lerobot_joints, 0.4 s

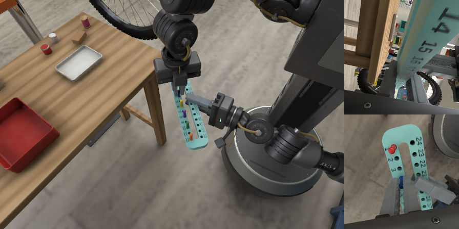R joints -23 127 24 131 -63 23 110, 372 -416 101, -1 2 -100, -66 75 2, 7. L joints 44 -16 -74 84 -15 -12 -47, 363 -382 67, 3 -100 -1, 0 -1 100, 16. Torso joints 573. Camera 700 -224 612, -42 -28 -86, -50 87 -4
{"right_j1.pos": -23.0, "right_j2.pos": 126.6, "right_j3.pos": 23.5, "right_j4.pos": 130.9, "right_j5.pos": -63.3, "right_j6.pos": 22.9, "right_j7.pos": 109.5, "right_grip.pos": 7, "left_j1.pos": 44.3, "left_j2.pos": -16.0, "left_j3.pos": -73.5, "left_j4.pos": 83.8, "left_j5.pos": -15.4, "left_j6.pos": -11.7, "left_j7.pos": -47.4, "left_grip.pos": 14, "t1.pos": 572.9}

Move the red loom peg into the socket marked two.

{"right_j1.pos": -21.3, "right_j2.pos": 125.1, "right_j3.pos": 22.3, "right_j4.pos": 131.8, "right_j5.pos": -64.3, "right_j6.pos": 22.7, "right_j7.pos": 108.7, "right_grip.pos": 19, "left_j1.pos": 44.1, "left_j2.pos": -16.1, "left_j3.pos": -73.7, "left_j4.pos": 83.5, "left_j5.pos": -15.2, "left_j6.pos": -11.5, "left_j7.pos": -47.7, "left_grip.pos": 0, "t1.pos": 572.9}
